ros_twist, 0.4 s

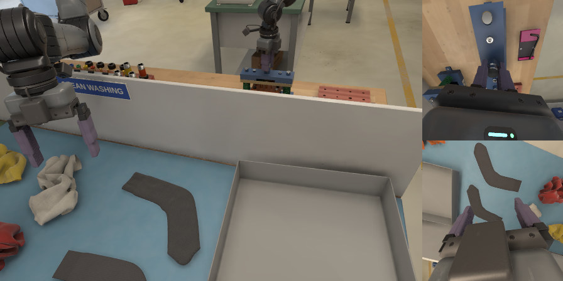R 598 -221 386, 24 0 -97, 0 -100 0, 94. L 10 353 169, 0 0 -100, -70 72 0, 24. Base. Camera 1017 15 727, -75 6 -66, 16 98 -9

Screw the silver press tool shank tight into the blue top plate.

right_twist: {linear: {x: 0.000, y: 0.000, z: 0.000}, angular: {x: 0.00, y: 0.00, z: 0.00}}
right_gripper: {position: 0.094}
left_twist: {linear: {x: 0.000, y: 0.000, z: 0.000}, angular: {x: 0.00, y: 0.00, z: -2.09}}
left_gripper: {position: 0.000}
cmd_vel: {linear: {x: 0.000, y: 0.000}, angular: {z: 0.000}}
